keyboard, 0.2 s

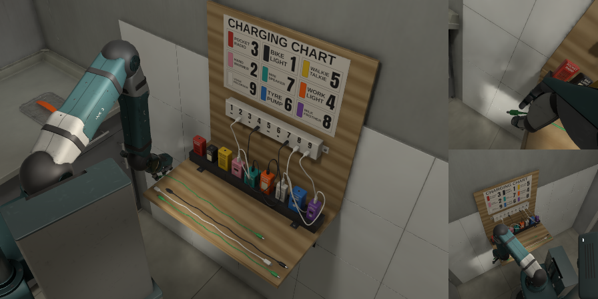R -232 1149 1128, -16 98 14, 66 -1 75, 10, tips 15 29 125, 15 65 126, 6 44 74. Base. Camera 1989, 0 67 74, 100 0 0

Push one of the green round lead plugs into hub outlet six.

> a2 f8 w2 q1 x1
